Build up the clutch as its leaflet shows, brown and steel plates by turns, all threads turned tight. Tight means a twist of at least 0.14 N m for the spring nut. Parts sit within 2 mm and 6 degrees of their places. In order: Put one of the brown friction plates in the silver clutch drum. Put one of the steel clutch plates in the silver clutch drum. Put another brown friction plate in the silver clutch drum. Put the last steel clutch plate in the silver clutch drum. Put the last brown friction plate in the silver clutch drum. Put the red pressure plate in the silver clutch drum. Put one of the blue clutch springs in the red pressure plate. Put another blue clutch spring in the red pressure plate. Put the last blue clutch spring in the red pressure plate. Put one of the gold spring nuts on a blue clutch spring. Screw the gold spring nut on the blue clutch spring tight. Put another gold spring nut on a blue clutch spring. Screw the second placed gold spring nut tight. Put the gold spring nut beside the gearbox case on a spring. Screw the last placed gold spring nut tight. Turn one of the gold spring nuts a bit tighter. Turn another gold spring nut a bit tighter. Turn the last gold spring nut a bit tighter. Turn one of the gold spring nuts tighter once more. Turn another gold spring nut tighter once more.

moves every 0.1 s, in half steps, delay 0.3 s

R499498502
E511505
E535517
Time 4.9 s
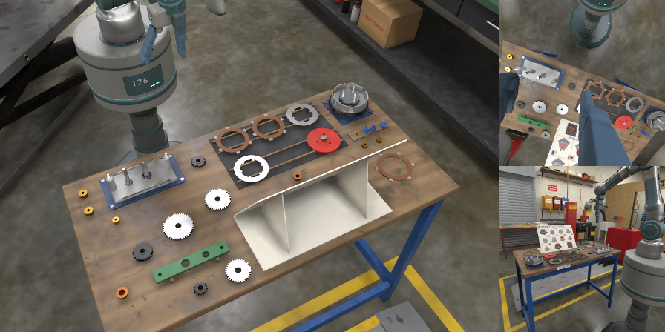C550 R452689504500600500586500552090e401590576

E565531
E585541
E584540
E560529
hold
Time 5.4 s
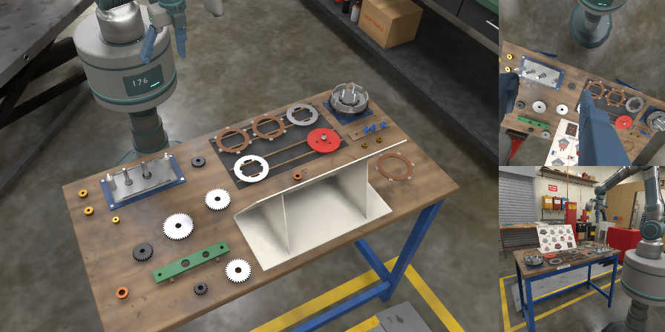C550 R452689504500600500585500552090e401590576

hold
hold
hold
hold
hold
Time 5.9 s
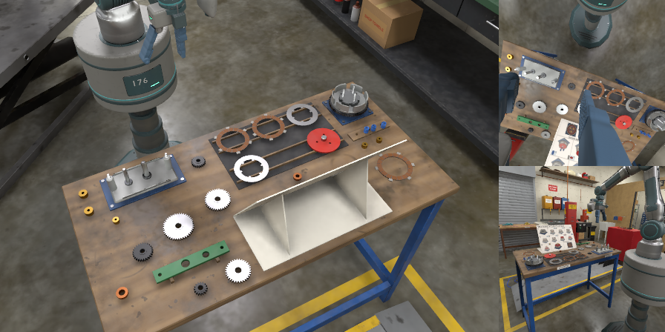C550 R452689504500600500585500552090e401590576

hold
B501504500
B504513500
B507525500
B510535500
B512544500
B514552500
B516558500
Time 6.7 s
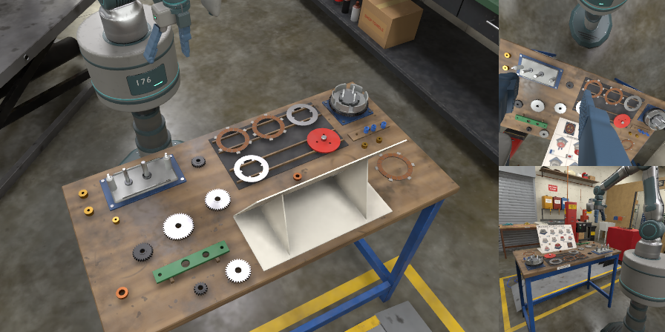C550 R457689505500600500586499552090e406590577

B517562500
B518563500
B518563500
B517560500
B515556500
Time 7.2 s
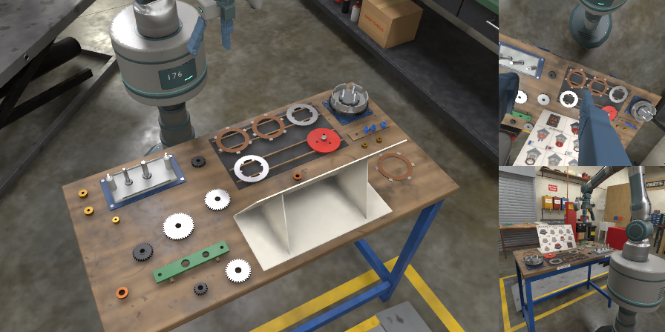C550 R486689513500600500586500552090e435590585

B513550500
B511541500
B509531500
B506521500
B503510500
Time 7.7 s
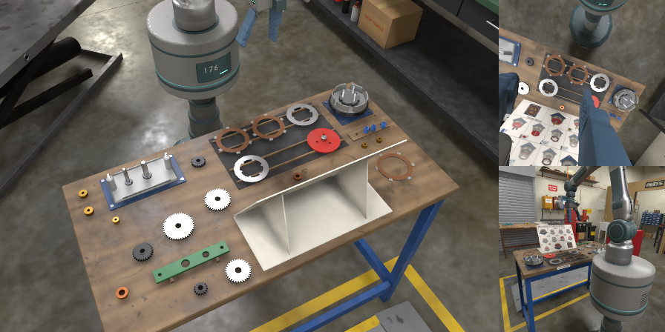C550 R518689522500600500586500552090e466590594

hold
hold
hold
hold
hold
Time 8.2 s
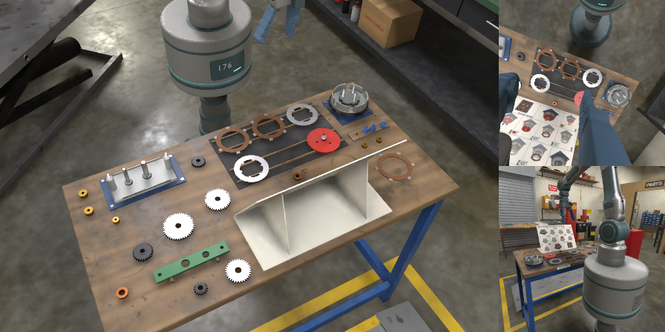C550 R527689525500600500586500552090e476590597

hold
hold
R483520490486496501460
R463546476470492503460
R446566466458488503460
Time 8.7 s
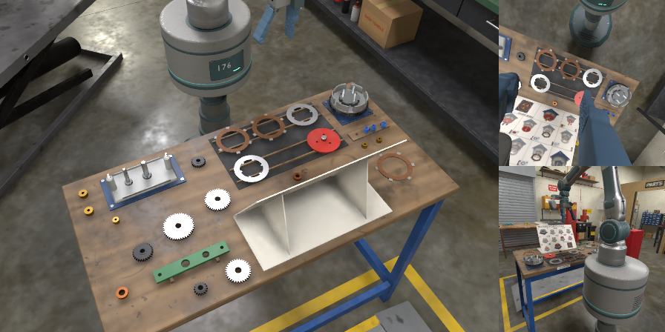C550 R527689525500600500586500552090e476590597

R436580459453484498460
R433586456456482494460
R437582460463484490500
R457556477478490489500
R478528491490498491500
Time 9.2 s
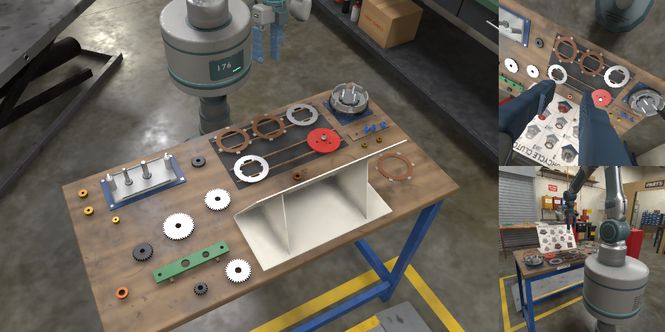C550 R515706516501595470580517558040e472589600

R486514495494502492500
R486514495497502492500
R486516495498502493500
R487516494498502493500
R487514494497502492500
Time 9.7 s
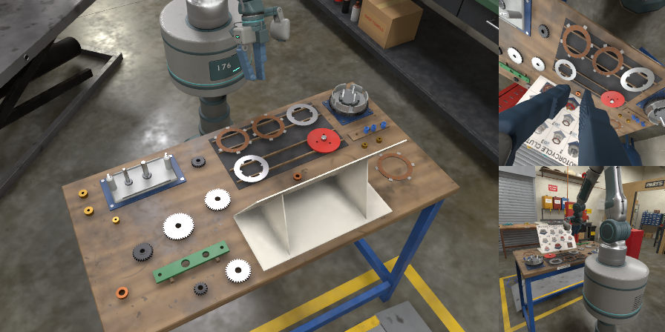C550 R507718511511589457579519559021e471589597

R487514494497502492500
R484514491495504493500
R484514492496502492500
R476532488497504487500
R462554480497508478500
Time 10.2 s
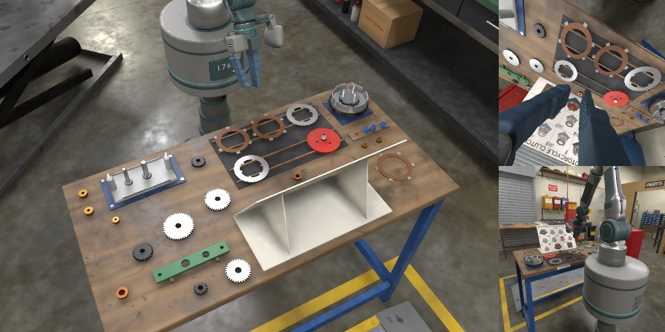C550 R504723509517587454581514557021e471590592

R449568471498510473500
R438576466497510476500
R434584465500508478500
R434586466500508477500
R442578469500508475500
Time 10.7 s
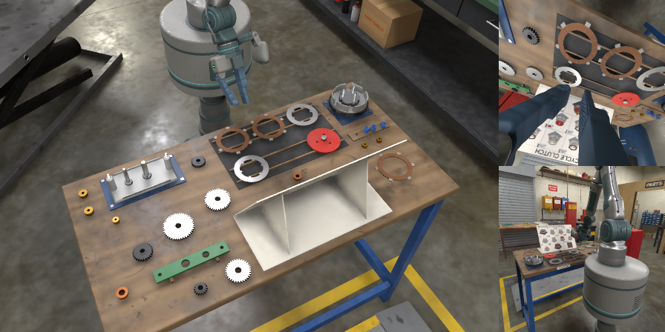C550 R494736502529582451586501551021e469596577

R455558479499506479500
R471536486497504486500
R489514496
R497502501
hold
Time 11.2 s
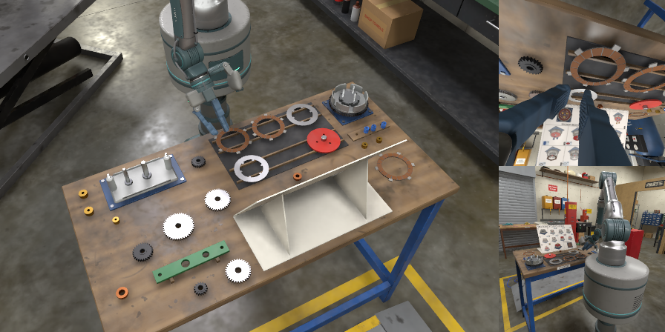C550 R479757494542575449587482546021e455614549

hold
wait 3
R501496503
R503494503
hold
hold
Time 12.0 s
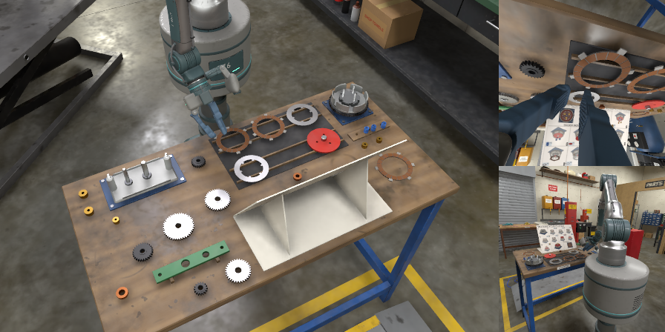C550 R479758494543574448587482546021e452617546

R499498504
hold
R501514503
R502538501
R500546500
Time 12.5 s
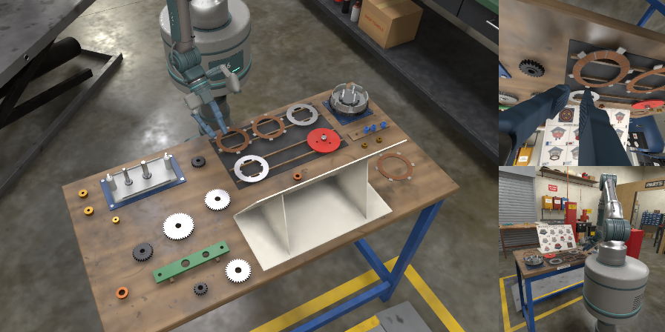C550 R479757494543574448587482546021e452616546

R499540502
R501530503
R501522503
R501514503
hold
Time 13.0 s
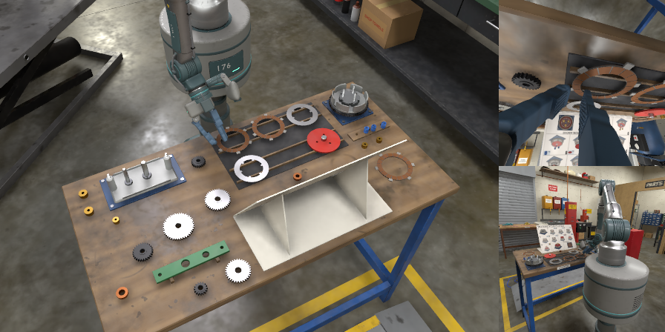C550 R479766493543574448587482546021e452624539

hold
R499498504500500500479
hold
R501498503
hold
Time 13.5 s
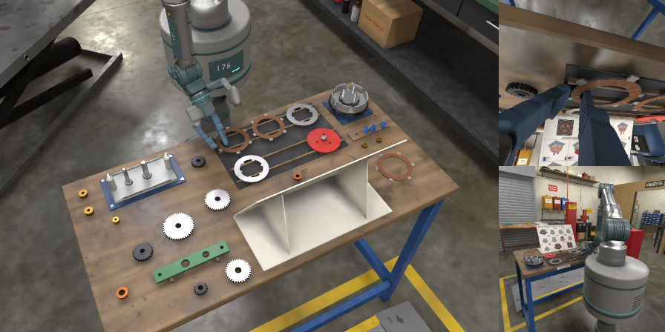C550 R479770493543574448587482546021e451628537

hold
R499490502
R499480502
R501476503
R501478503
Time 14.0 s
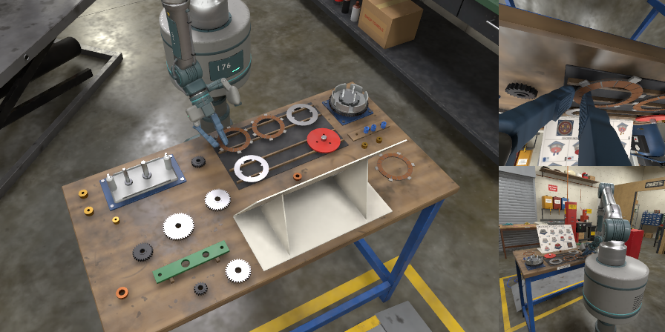C550 R479770493543574449587482546014e451628537

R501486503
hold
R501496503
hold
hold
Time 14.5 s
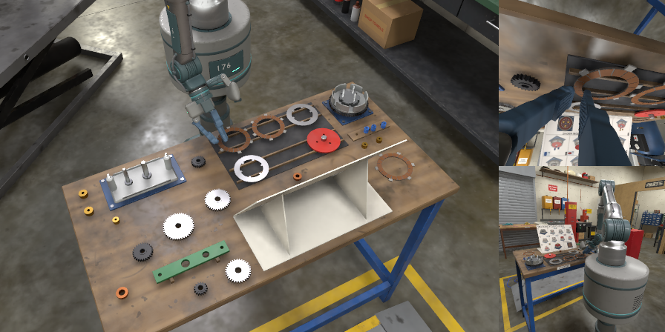C550 R479766493543574448587482546015e452624540

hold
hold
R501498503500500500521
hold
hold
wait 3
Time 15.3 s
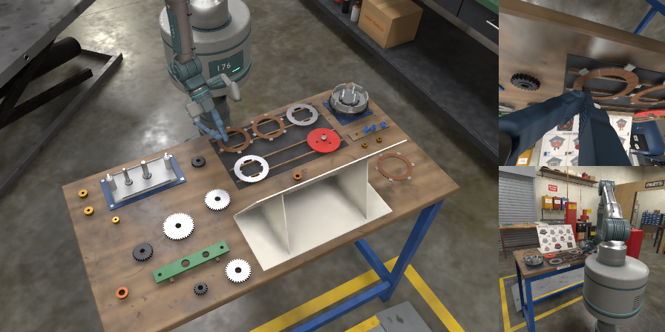C550 R479766493543574449587482546001e452624540

hold
R503504503
R505514504500498500500
R505520504
R501520503
R501510503
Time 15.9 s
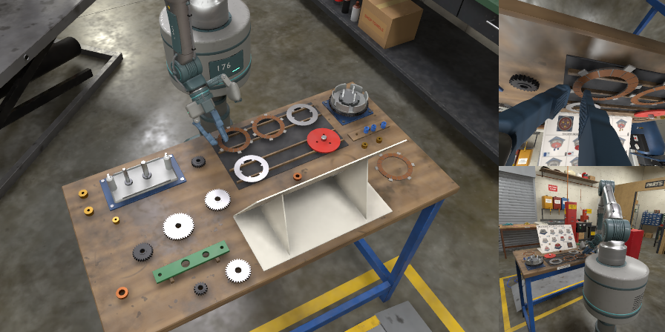C550 R479767494543574449587481546021e452624539

R501504503
hold
hold
R499498502500500500479
hold
hold
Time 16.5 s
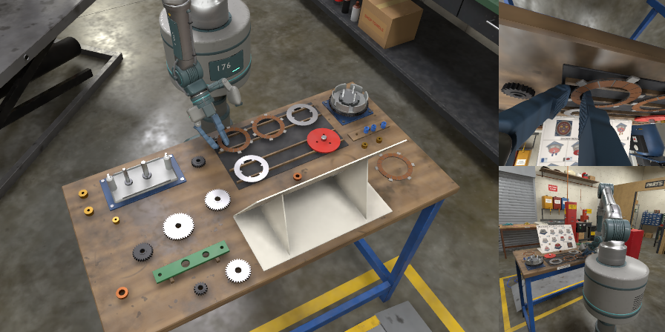C550 R480771494543574449586481547021e452628536

hold
R501498503
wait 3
R501488503
R501480503
R501476503
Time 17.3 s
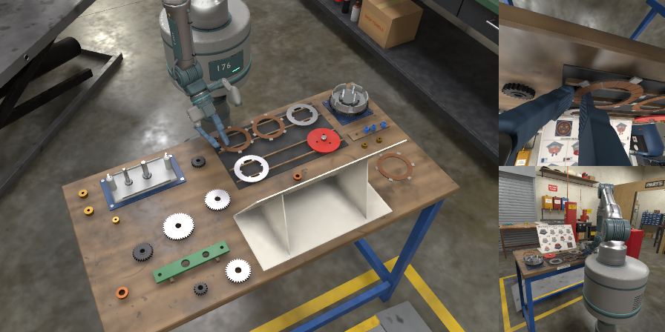C550 R480771494544574449586481547015e452628536

R501478503
hold
hold
R499498502
hold
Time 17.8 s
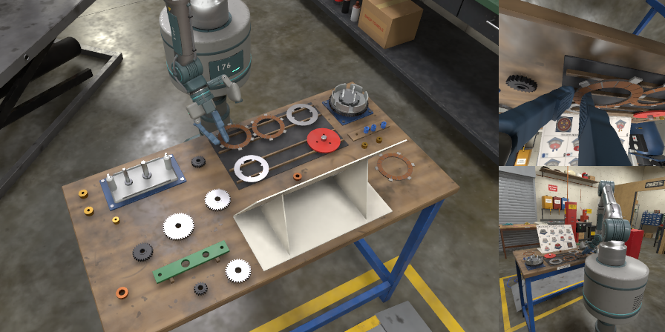C550 R480767494543574449587481547015e452624539

hold
hold
R507466505499498502500
R518434508499496502500
R540420519500492500500
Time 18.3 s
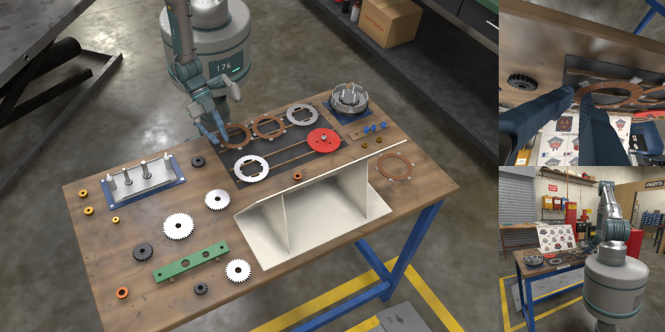C550 R480766494543574449586481547015e452624539

R561422525498488499500
R577430528497486501500
R588440533499484502500
R596458535499482502500
R600476537497480501500
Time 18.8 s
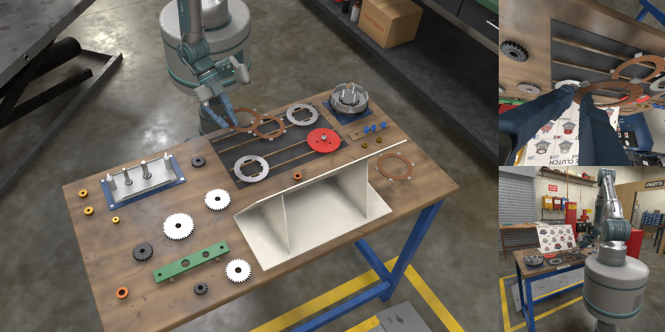C550 R490749497546574451583483552015e458611552

R602490538498478499500
R604496537498478499500
R604498538497480501500
R605498539499480502500
R603498541499480502500
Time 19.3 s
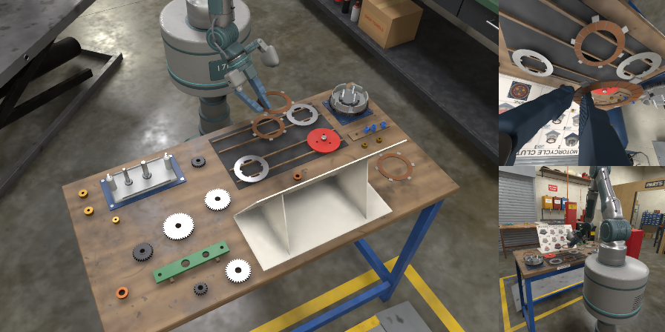C550 R516742506552575459573485566015e473604563

R604498539498480499500
R603498539499480499500
R603498539499478501500
R603500538499478501500
R602504538498480501500
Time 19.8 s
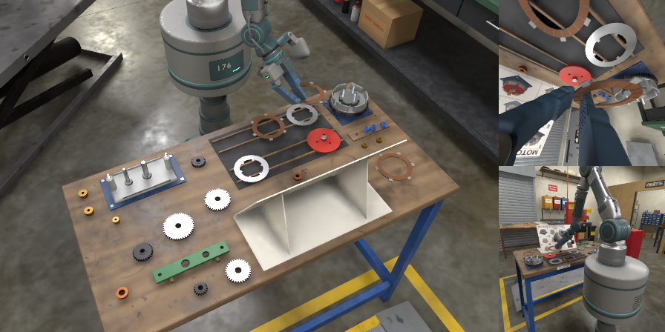C550 R545742517558575467561488579015e488605567

R601508536498480501500
R596512536499482498500
R579512530499484498500
R556508523500488500500
R527502512500494500500
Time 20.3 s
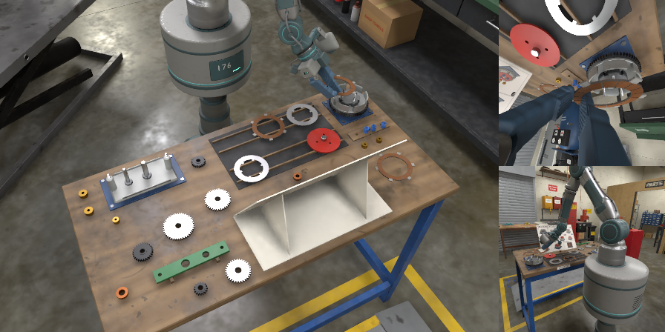C550 R573744527561576477545490589015e503608571

hold
hold
hold
hold
hold
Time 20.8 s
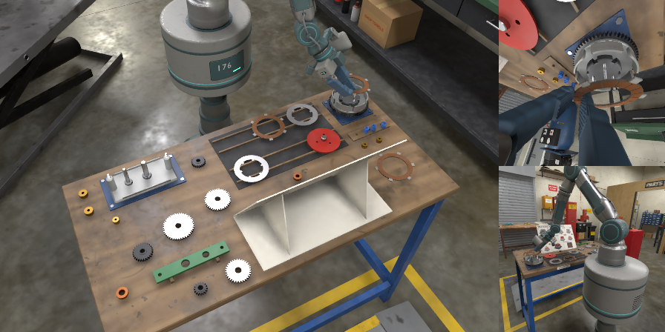C550 R583746531562576481539491592015e510612572

hold
R496498500
R495498498
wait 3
R497510504499502498500
R499524503
R499534503499502498500
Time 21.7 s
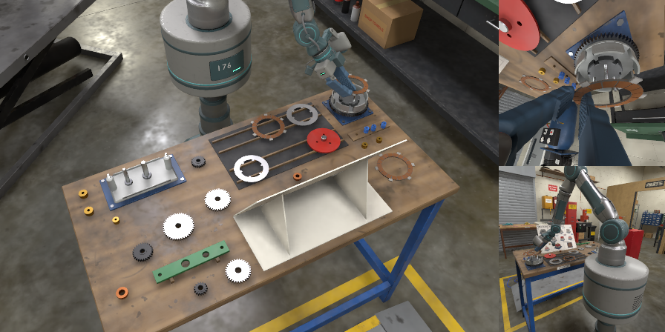C550 R583746530562576481539491592015e510612572

R499536503
R496530502
R498522501
R496512502
R496502502500500500510
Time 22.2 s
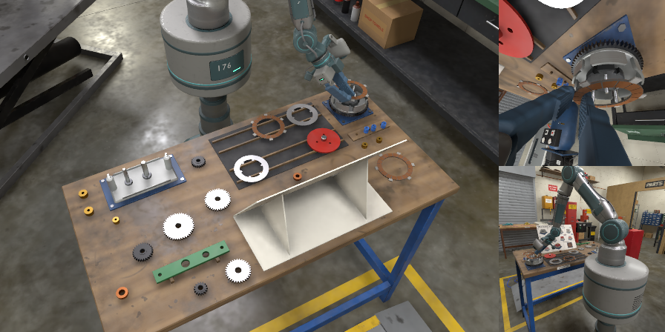C550 R583753531563575480540491591015e514617569

R496496502500500500507
hold
hold
hold
hold
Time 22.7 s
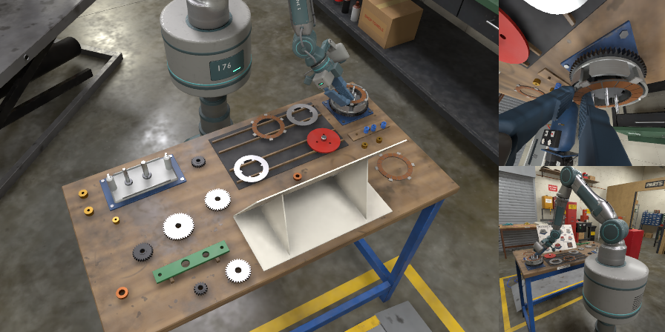C550 R583756531563575480540491591015e516619567

hold
hold
R498468501
R497440499500500500520
R489436497498500501500
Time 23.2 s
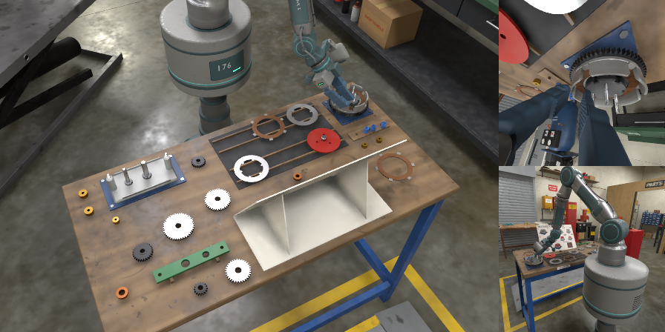C550 R583756531563575480540491591022e516619567

R482452487496500505500
R468474474491500509500
R452494459486498512500
R427508442482496518500
R409514427479496522500
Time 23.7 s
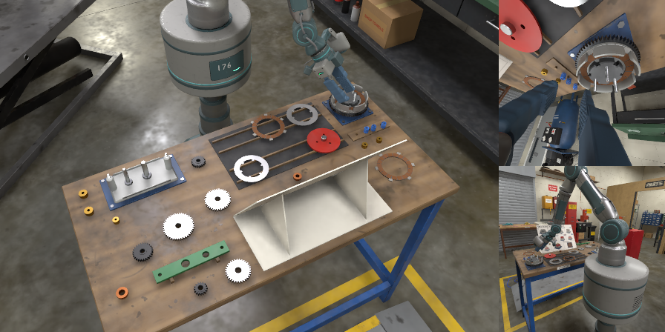C550 R581745530562576479540493591042e509611572

R401518420480496525500
R400520419482496529500
R399520420490502538500
R399520423498508542500
R424514444502510536500
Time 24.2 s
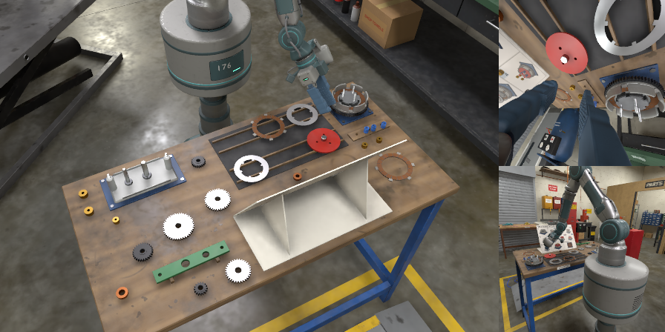C550 R562747513549581468536514592042e502610567

R450506464504508526500
R464500472505506521500
R466502474505506519500
R464504475505506519500
R461504472506504521500
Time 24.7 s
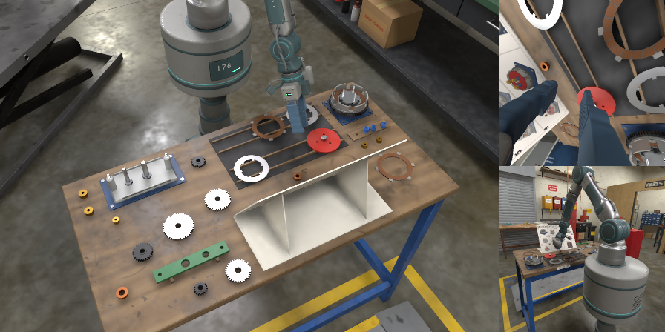C550 R540753496522591465533527591042e498613561

R447508461510486528500
R429514450517466537500
R419516442527454532500
R417516441533450525500
R419516442537450513500
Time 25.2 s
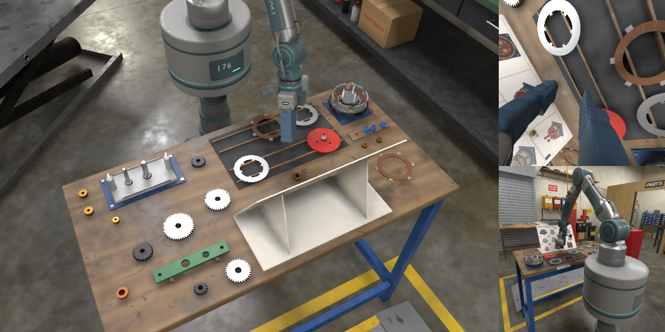C550 R529754487502596471526527593042e498617556

R423514444538450503500
R437510454531456494500
R454508469521466490500
R478502485511482493500
R494498498
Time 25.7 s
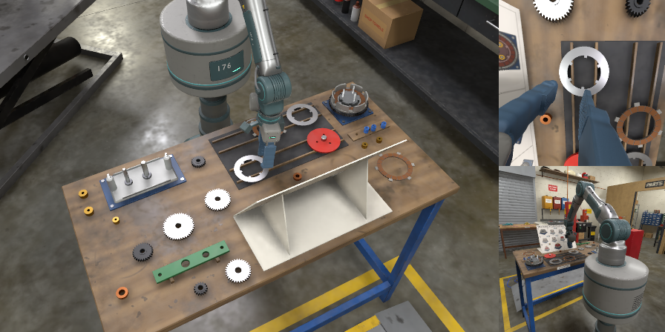C550 R508759471492600500478498598042e489631538

hold
R501498503
R499498502
hold
hold
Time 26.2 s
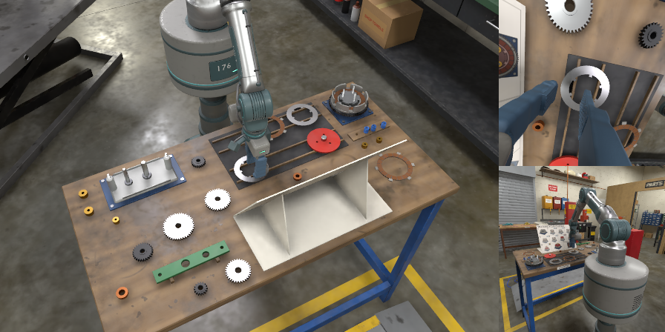C550 R502761466496599510463489592042e484637533

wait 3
R503498503
hold
hold
R500496504
hold
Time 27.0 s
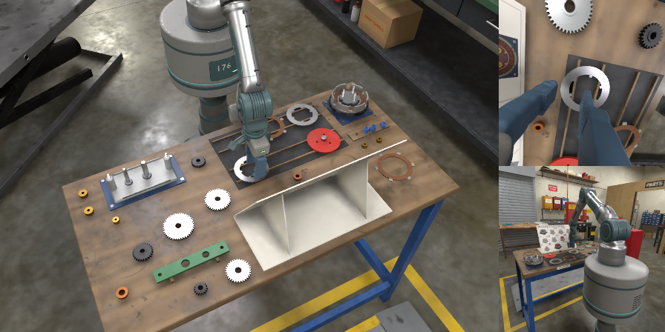C550 R502761466496599510463490592042e484637533

R501500503
R502518501
R502538501
R501544503
R502536501
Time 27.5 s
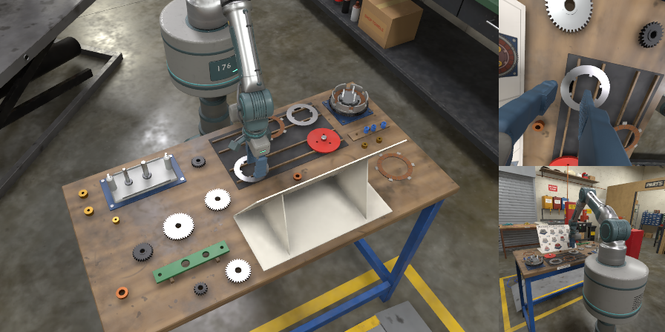C550 R502761467496599510463490592042e484638533

R501526503
R499518502
R499510502
R499504502
hold
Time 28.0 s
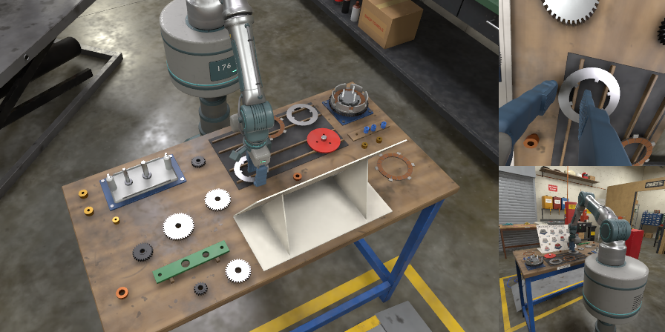C550 R503771466496599510463489592042e485644529

hold
R500496504500500500486
hold
R501498503
hold
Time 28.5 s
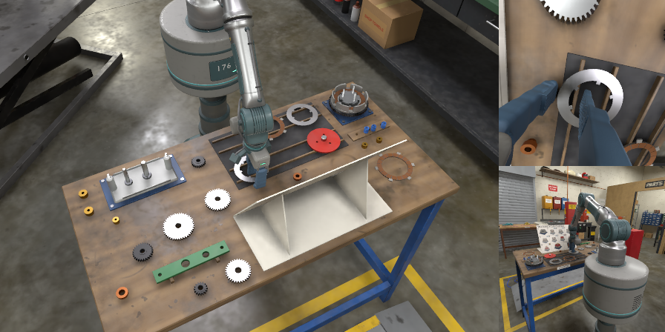C550 R502773466496599510463490592042e485645529

hold
R501496503500500500473
hold
hold
hold
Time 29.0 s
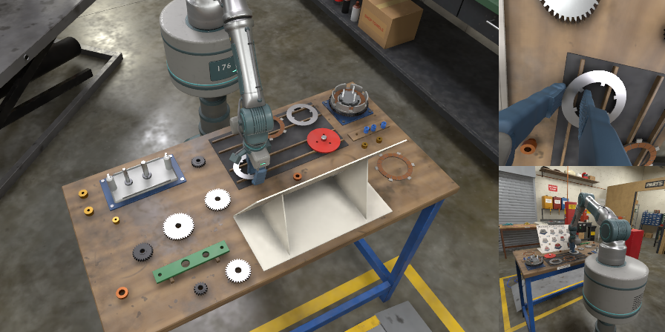C550 R502773466496599510463489592028e485645529

hold
hold
R501498503486500497500
R501498503475500492500
R500498504472500489500
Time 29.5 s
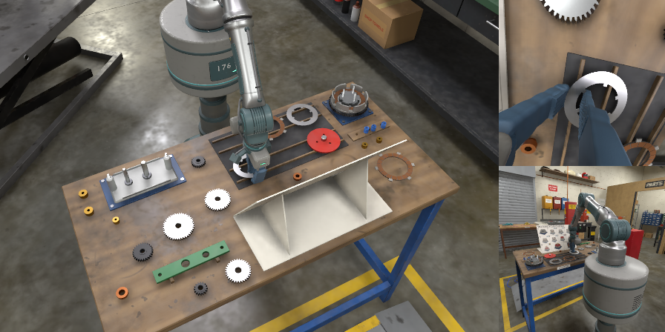C550 R502773466496599510463489592022e485645529

R500498504476500490500
R500490504485500494500
R501482503
R500478500
R499482502500500500500
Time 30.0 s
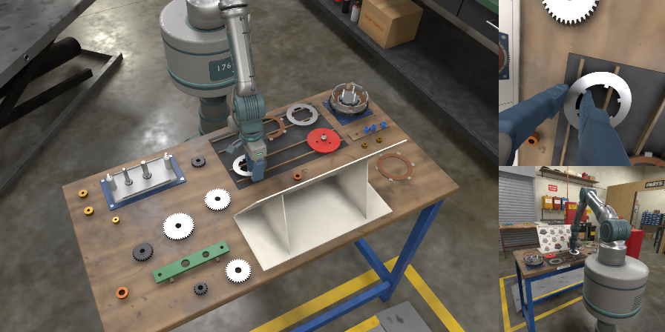C550 R502773466504599491463510592023e483637533

R501486503
hold
hold
hold
R503476508500502500500
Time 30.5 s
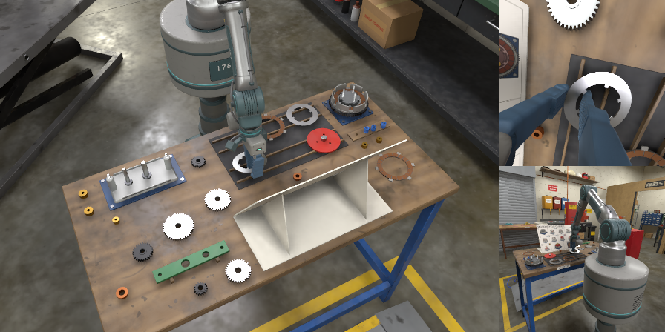C550 R503769466504599490463511592023e482634535

R512456513502504501500
R530454529504510500500
R548468544506518500500
R563480556506524500500
R574484566508526500500
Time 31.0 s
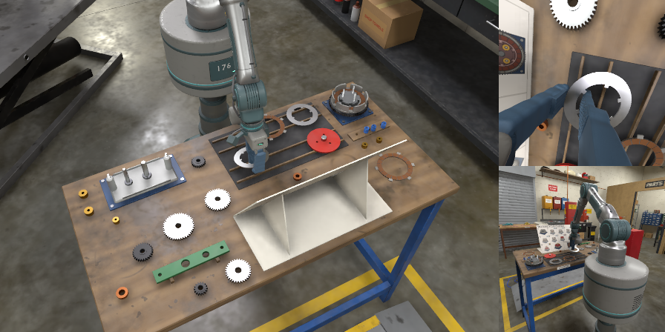C550 R504763468504599490465511593023e483631537

R577486571508526502500
R578486570508526502500
R577486570508528501500
R576486569506528503500
R578484569504526502500
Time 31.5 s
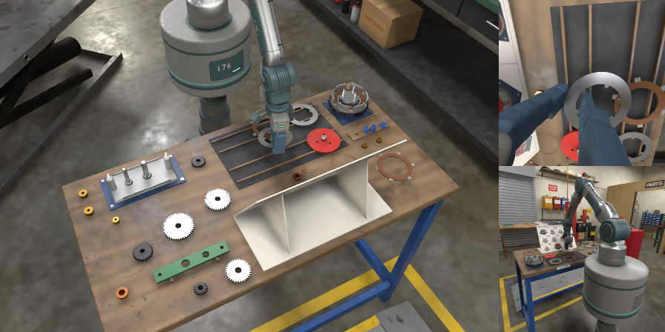C550 R523759484501600495488505599023e493625545

R577486569502526502500
R577486569502526502500
R577486570502524502500
R576484568500524502500
R575484566500526500500
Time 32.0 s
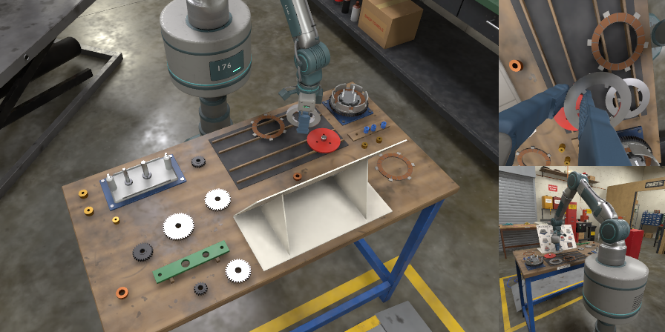C550 R544756503498600499514502599023e505622555

R576486567500526500500
R576486568498526501500
R577486567496526500500
R574486564497526497500
R559488551498520496500
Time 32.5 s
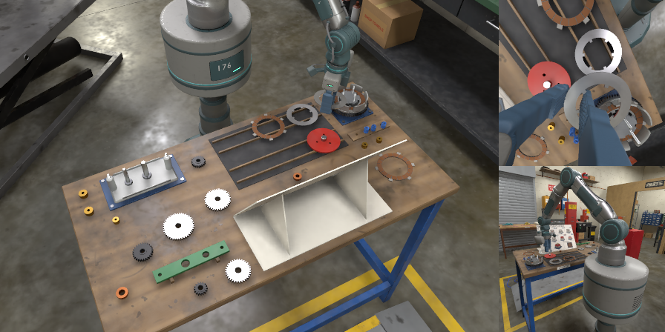C550 R565753521495600499537503593023e516621566

R541490536499514498500
R519492519499508498500
hold
hold
hold
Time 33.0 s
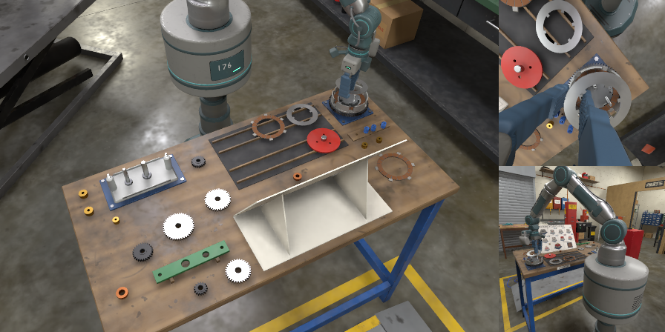C550 R581750535495600497554505584023e524621575

R498498501
hold
hold
hold
hold
